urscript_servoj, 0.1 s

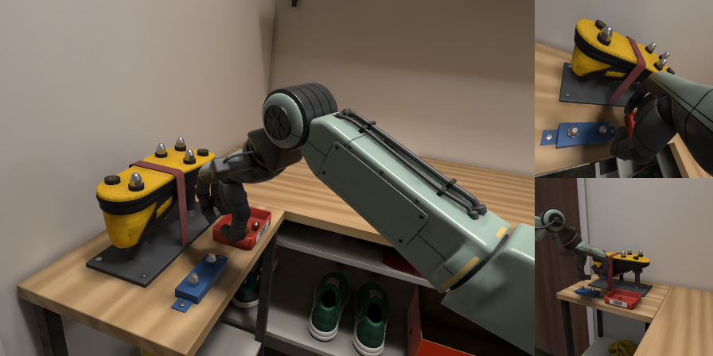R joints 0 10 101 -5 -71 9, 658 1 76, 6 0 -100, 99 -15 5, 15, tips 22 32 128, 23 79 131, 8 53 89, -13 48 79. Torso joints 712. Camera 278 316 386, 61 -68 -39, -72 -69 9
servoj([0.0011, 0.1758, 1.7583, -0.0937, -1.2399, 0.1565])
rq_move(222)
set_thumb([0.022, 0.032, 0.128])
set_index([0.023, 0.079, 0.131])
set_middle([0.008, 0.053, 0.089])
set_ring([-0.013, 0.048, 0.079])
set_torso([0.712])

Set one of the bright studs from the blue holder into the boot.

servoj([-0.0100, 0.1931, 1.7110, -0.0742, -1.2554, 0.1271])
rq_move(228)
set_thumb([0.022, 0.033, 0.128])
set_index([0.024, 0.077, 0.130])
